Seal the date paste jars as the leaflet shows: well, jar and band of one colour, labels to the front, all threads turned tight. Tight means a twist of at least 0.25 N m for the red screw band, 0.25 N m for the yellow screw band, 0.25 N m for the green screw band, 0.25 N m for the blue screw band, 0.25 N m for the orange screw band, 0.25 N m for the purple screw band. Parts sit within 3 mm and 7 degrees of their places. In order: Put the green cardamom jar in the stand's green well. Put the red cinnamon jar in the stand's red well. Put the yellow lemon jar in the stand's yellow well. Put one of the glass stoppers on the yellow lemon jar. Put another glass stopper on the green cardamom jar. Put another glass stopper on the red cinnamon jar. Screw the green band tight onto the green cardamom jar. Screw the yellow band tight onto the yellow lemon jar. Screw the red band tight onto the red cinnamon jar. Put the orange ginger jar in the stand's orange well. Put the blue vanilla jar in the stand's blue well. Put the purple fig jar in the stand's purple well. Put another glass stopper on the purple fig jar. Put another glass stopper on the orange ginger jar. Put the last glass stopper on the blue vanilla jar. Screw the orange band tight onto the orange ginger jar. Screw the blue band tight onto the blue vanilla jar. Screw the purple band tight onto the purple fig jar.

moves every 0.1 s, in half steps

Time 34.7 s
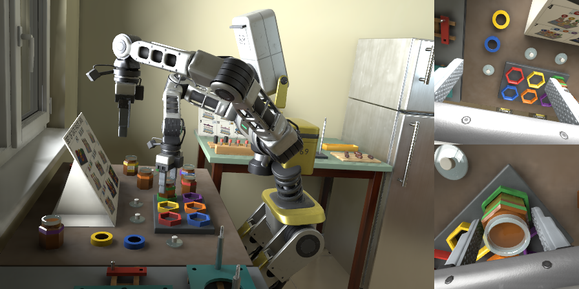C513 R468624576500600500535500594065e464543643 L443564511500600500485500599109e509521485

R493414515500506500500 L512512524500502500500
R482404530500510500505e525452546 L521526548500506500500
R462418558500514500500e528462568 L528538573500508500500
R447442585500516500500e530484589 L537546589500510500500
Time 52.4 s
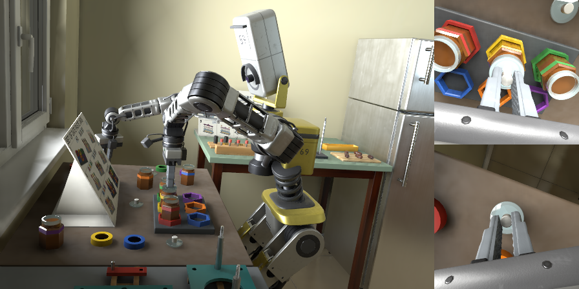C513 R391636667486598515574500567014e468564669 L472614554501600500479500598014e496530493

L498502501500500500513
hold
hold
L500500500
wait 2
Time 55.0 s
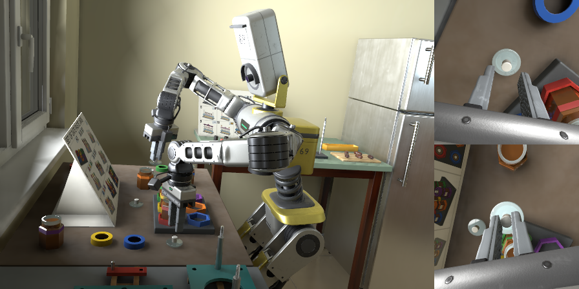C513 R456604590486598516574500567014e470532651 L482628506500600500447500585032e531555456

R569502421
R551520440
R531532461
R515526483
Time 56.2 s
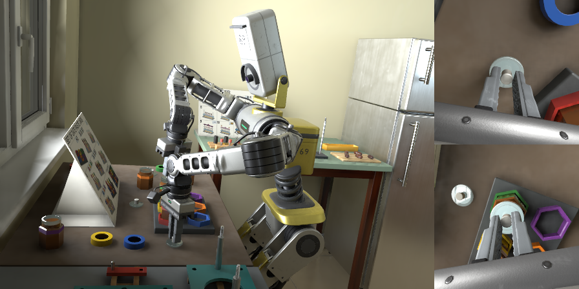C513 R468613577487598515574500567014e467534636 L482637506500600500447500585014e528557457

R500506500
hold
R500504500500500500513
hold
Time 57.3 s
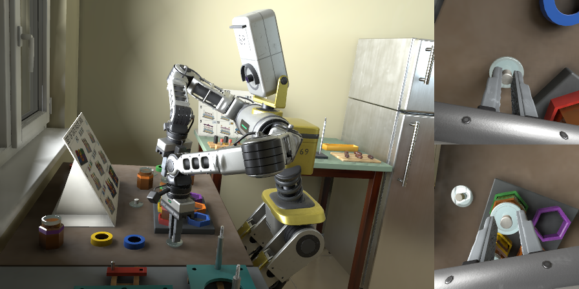C513 R468612577487598515574500567027e468533637 L482635506500600500447500585014e529557456

R490470563500516500500e514478563 L498408508e513466501
R483492595500524500540 L497390517
R479508617500532500540 L489388540
R479518624500538500540 L482400566
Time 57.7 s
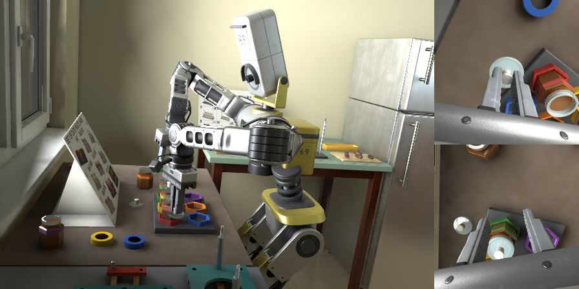C513 R465608595489598517584500554060e471532655 L481614511499600500447499585014e530549458

R477522625500540500514e534518613 L477436589
R477524625502540499500e541522605 L475478598
R479526624503542501500e548528601 L479512582
R479526624503542501500e552548600 L485528559
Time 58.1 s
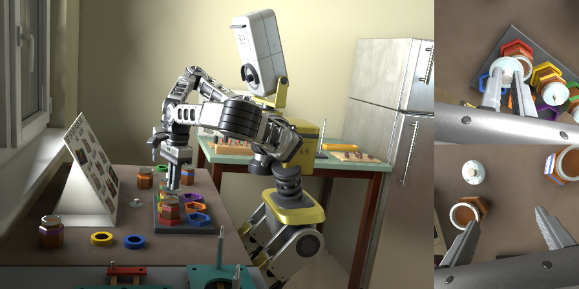C513 R460614622495598519597500526074e480537678 L476606529500600499447501585014e513541468

R478524622502542499500e557562597 L493522529
R478526622502542499500e563570588 L497508509
R479528624503542501500e566566574
R478528622503540501500e565552559
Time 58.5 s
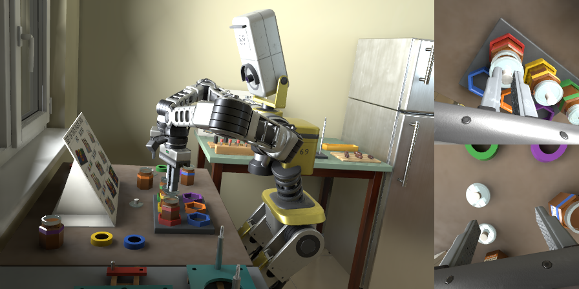C513 R456619648501598520600500495074e493551697 L476609533500600500447500585014e510541471

R479530614501534502500e561546546
R481534603501530502500
R484536582503522501500
R488534557502516499500
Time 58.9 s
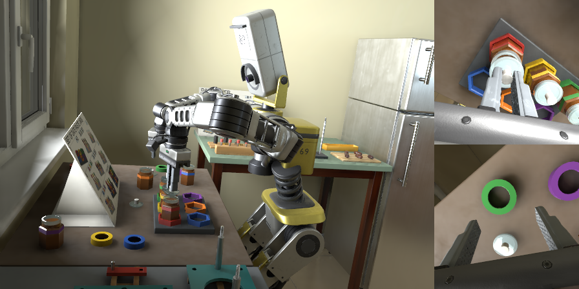C513 R453626670506598520596500473074e504559704 L476609533500600500447500585014e510541471

R492522527
hold
R500500500501500502500
hold
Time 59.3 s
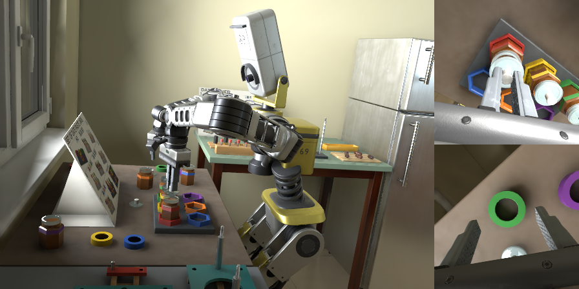C513 R452629673506598520595500470074e505560705 L476609533500600500447500585014e510541471

hold
R501524504 L500512500
R501548509 L500520500
R502552510 L500522500
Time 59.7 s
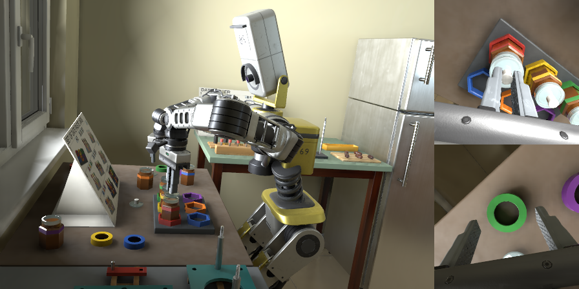C513 R452634674506598520595500470074e505561705 L476611533500600500447500585014e509542471

R503536508500500500470 L499516498
R501518504 L500510500
L500504500
hold
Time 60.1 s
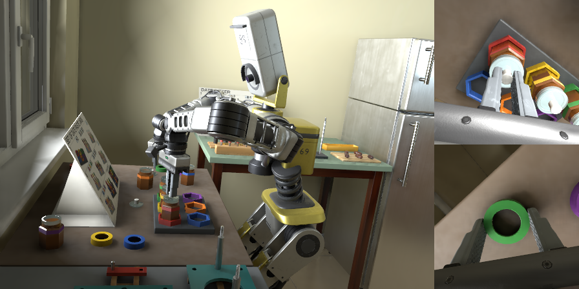C513 R452639675506598520595500470056e504562704 L475614533500600500447500585014e508543471

L500502500500500500514
hold
hold
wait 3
R499498498500498500500 L499496498500498500500
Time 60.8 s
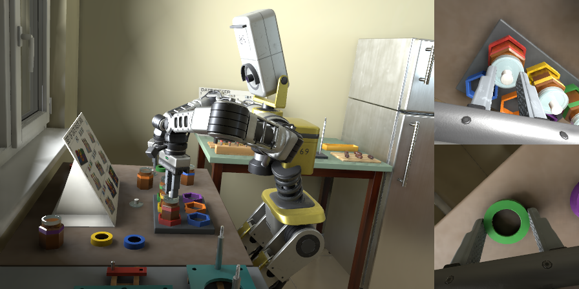C513 R452639675506598520595500470056e504562704 L476614533500600500447500585028e509543471

R500474490500490500500 L497476495500492500500e508484502
R503448476500476500500 L493456483500482500500
R507440447500450500500 L483456451500458500500
R512446419500428500500 L473470419500436500540
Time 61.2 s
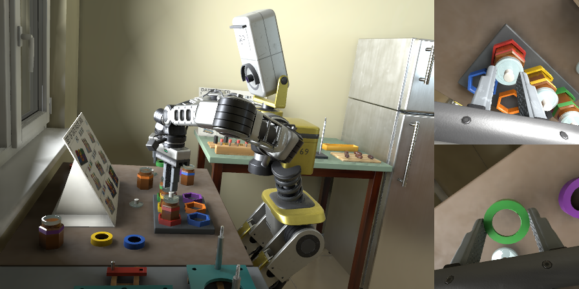C513 R453630670502598521599500489056e505560705 L474607528499600500434500575028e513540468

R513454403500414500500 L466486402499420498540
R512458402500408500500 L463496401499412498532e539508475
R513464403499406498500 L457508410500410500500e526506485
R512468404499406498500 L451518419500410500500
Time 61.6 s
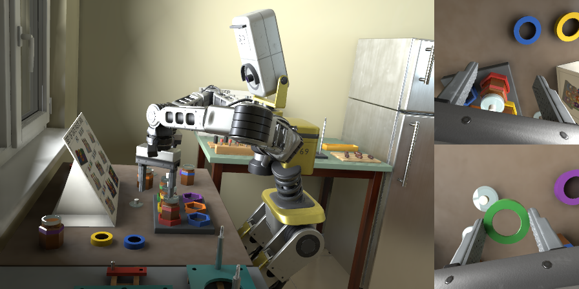C513 R456621649489598518585500552056e498556701 L466606508500600500403500522074e521542463

R511470407500406500500 L440532437498410501500
R512472409500406500500 L430544456498410501500
R514472408499406498500 L424554478498412501500
R514472408499406498500 L421560494498412501500e432510539
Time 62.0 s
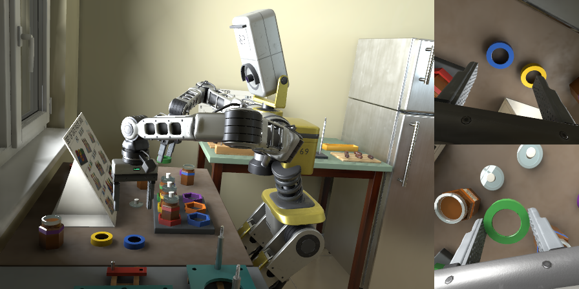C513 R458615629480598507532500595056e489551694 L451614498500600500410501457074e514546466

R515472409500406500500 L421564509498416501500e427514548
R515470409500406500500 L425562518498426501500e430522551
R516470407500406500500 L438556519501442502500e441526545
R517472405499406498500e462476446 L452542519501458502500e457524537
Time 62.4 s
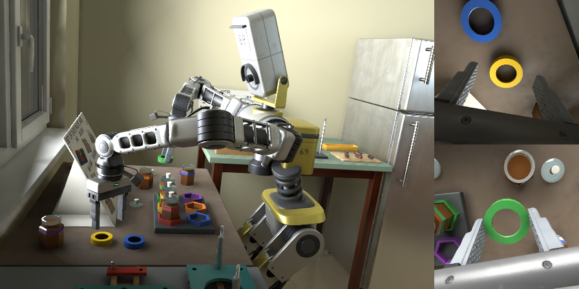C513 R461609610480598493464499593056e481546685 L436627500501600500445501416074e500550476

R519474401499406498500e461478440 L473524514499478503500
R521474398498406501500e458484432
R523482396498410501500e456494423 L498500501500500500500
R522494402500418500500e459502419 L500500500
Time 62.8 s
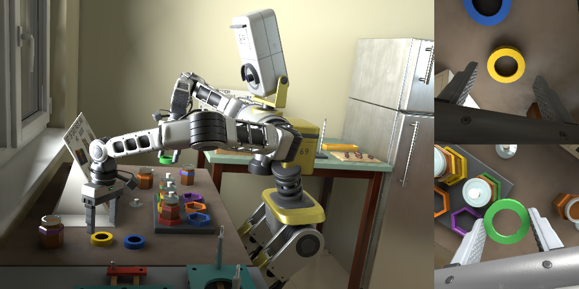C513 R466603588489598482413500549056e472543670 L433630501500600500454500411074e497551479

R517514423500434500500e467512431
R512530448500450500500e475520454 L501500502
R506524474497472499500
hold
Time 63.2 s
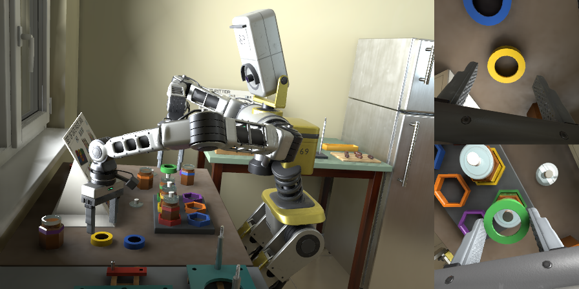C513 R468608576497598480401500514056e467546659 L433630502501600500454500411074e497551479

R498500501
R499500503501500502500
R500504500
R500516500
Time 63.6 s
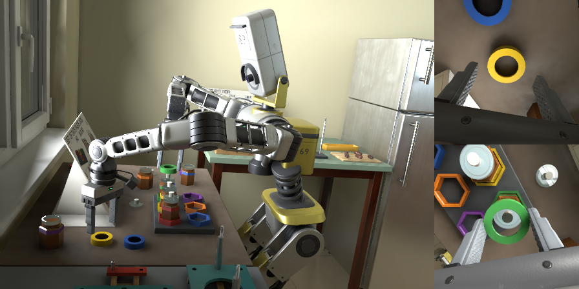C513 R468608576497598479401499513056e467546659 L433630502500600500454500411074e497551479

R500530500
R500532500499500498500
R500526500
R500518500
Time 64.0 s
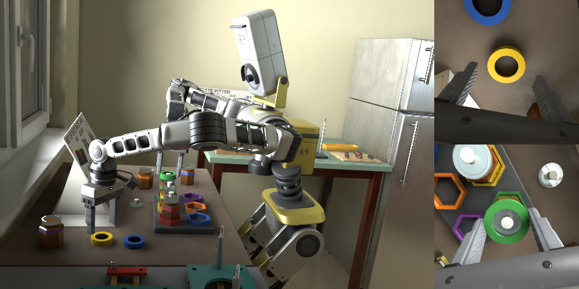C513 R468614576497598479401500513056e466549659 L433630502501600500454500411074e497551479

R500512500500508500500
R498506501500546500500
R498502501500586500500e501476480
R498502501502608499500
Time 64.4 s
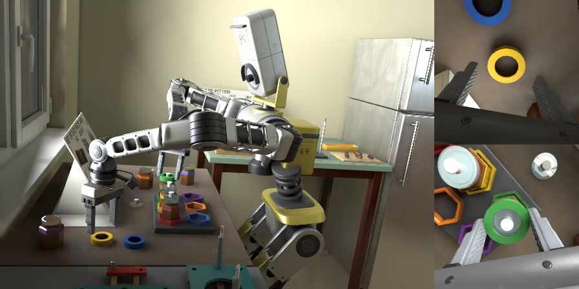C513 R468615576491598481410500543056e465548657 L433630502500600500454500411074e497551479

R498502501502612499500
R499502503500612500500
R499502503500612500500e499478452
R499502503500612500500
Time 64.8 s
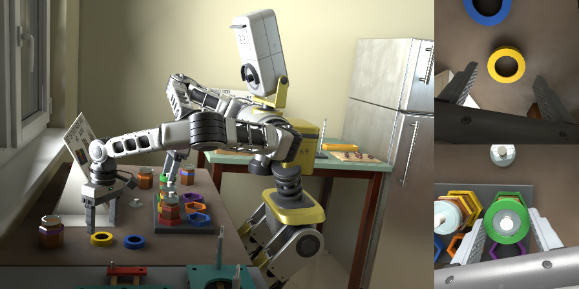C513 R468615576480598494470500595056e465543648 L433630502501600500454500411074e497552479

R499502503500612500500
R499502503500612500500
R500502500500612500500
R500502500498612501500
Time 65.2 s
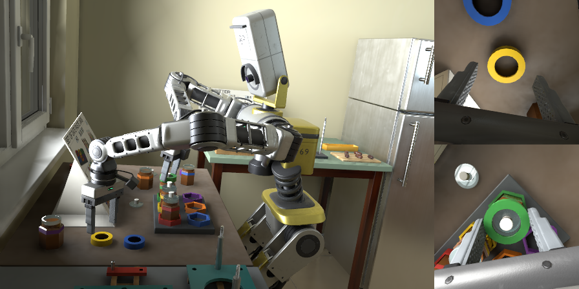C513 R468615576482598511549500587056e464541639 L433630502500600500454500411074e497552479

R501502502498612501500e502494472
R500502500498612501500
R500502500500612500500
R500502500500612500500
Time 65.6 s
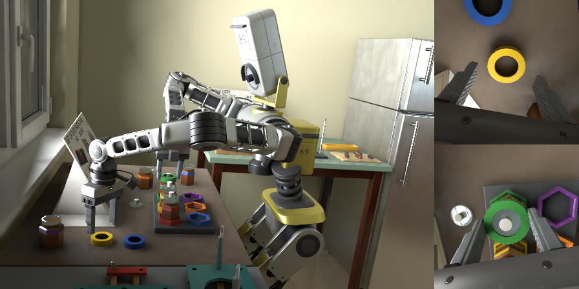C513 R468616577495598521597500523056e465541634 L433630502500600500454500411074e497551479

R500502500499612503500
R500502500499612503500e501496509
R500502500499612503500
R499502498501610502500
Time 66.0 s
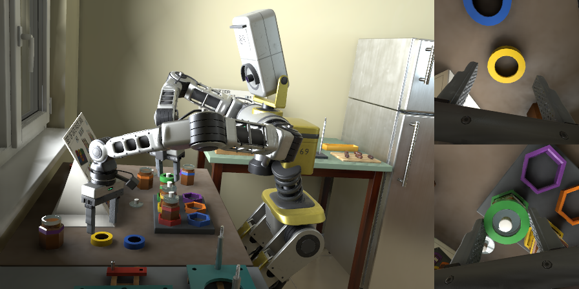C513 R469616577512598518583500444056e465541636 L433630502500600500454500411074e497552479

R499502498501610502500e504488524
R499502498501612502500
R499502498499612503500
R499502498499612503500
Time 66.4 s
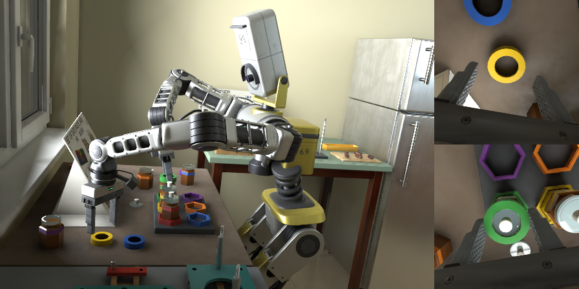C513 R469616576521598504516500401056e466538642 L433630502500600500454500411074e497552479

R497502499501612502500e515470529
R497502499500610500500
R497502499500610500500
R497502499500612500500
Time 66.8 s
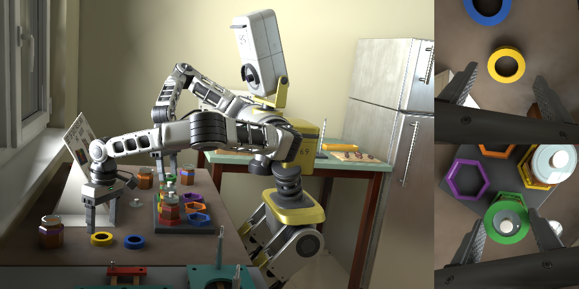C513 R469616576517598487439500420056e469532648 L433630502500600500454500411074e497552479

R497502499501604502500
R497502499501566502500
R498502501500524500500
R498500501500504500500
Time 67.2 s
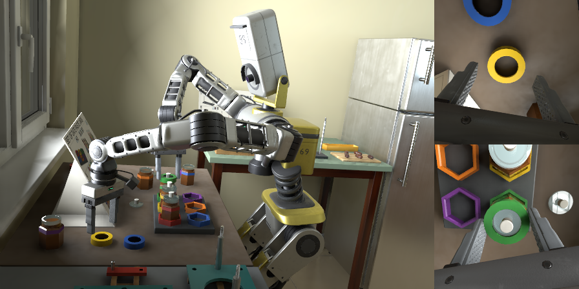C513 R469616576509598481409500460056e473525648 L433630502500600500454500411074e497552479

hold
hold
R500502500501498502511
hold
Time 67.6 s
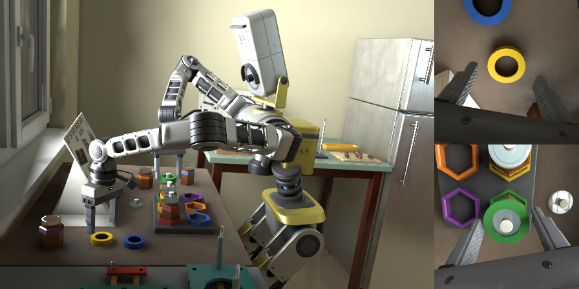C513 R468616576509598481409500459067e473525648 L433630502501600500454500411074e497552479

hold
hold
R500500500501492502500
R500500500509454506500
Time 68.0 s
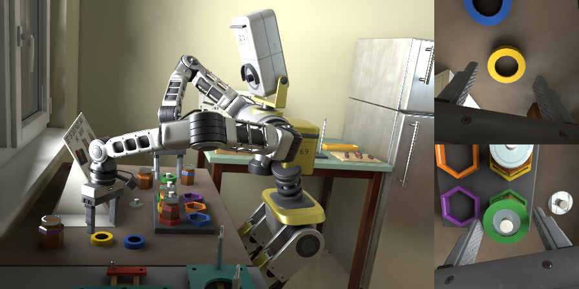C513 R468616576509598483411500454067e473525647 L433630502500600500454500411074e497552479

R500502500517414515500
R499504503519394521500
R499504503516390523500e497500463
R498502501509388516500
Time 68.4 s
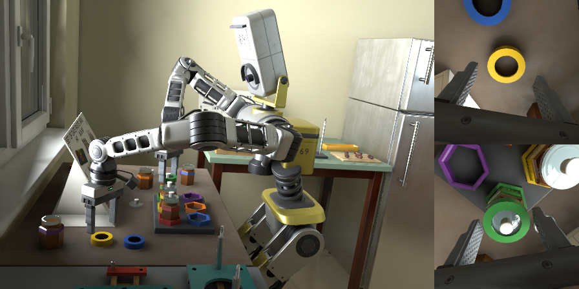C513 R468617576501600500468500405067e471527640 L433630502500600500454500411074e497551479

R502500499503388505500
R500500500500390500500
R500500500500390500500
R500500500500388500500e491522511
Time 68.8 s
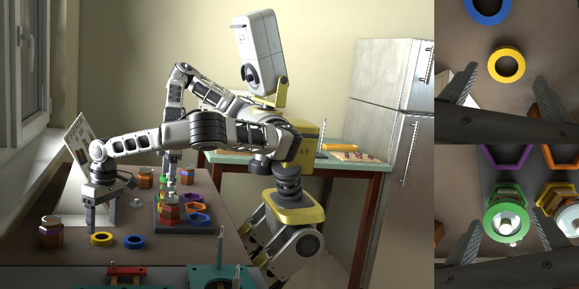C513 R468617576500600501547501412067e468532642 L433630502500600500454500411074e497551479

R500500500500388500500
R500500500500388500500
R500500500500388500500
R500500500502388499500e493518507
